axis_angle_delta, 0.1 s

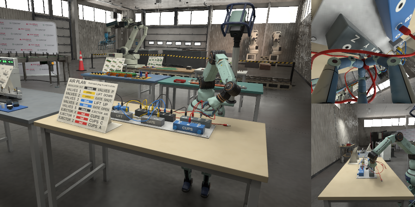R 499 93 88, -3 -68 -73, 28 -71 65, 8, tips 0 -8 130, 12 7 134, -13 4 134. Base. Camera 1881 385 510, -88 -40 -25, -42 91 3

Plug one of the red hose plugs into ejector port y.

position: 0.1 -0.1 0.0; rotation: 0.39 -0.22 0.89 1.1; gripper: 0.0; thumb: 0.0 0.2 0.0; index: -1.0 -0.5 -0.7; middle: 1.1 -0.2 -0.6
base: 0.0 0.0 0.0
